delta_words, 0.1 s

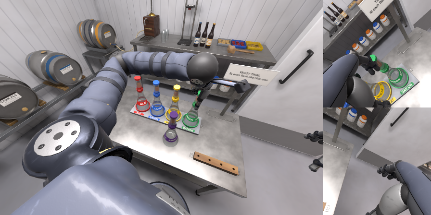R 468 339 120, 0 100 0, 63 0 78, 96, tips 15 -12 123, 21 106 124, 4 106 125, -13 107 122, -28 104 102. L 165 329 328, 0 100 0, -52 0 -86, 66, tips 15 -6 124, 24 -87 125, 7 -87 126, -10 -40 66, -21 -39 60. Head 39 48. Camera 681, 0 75 66, 100 0 0

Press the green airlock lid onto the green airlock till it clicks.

done
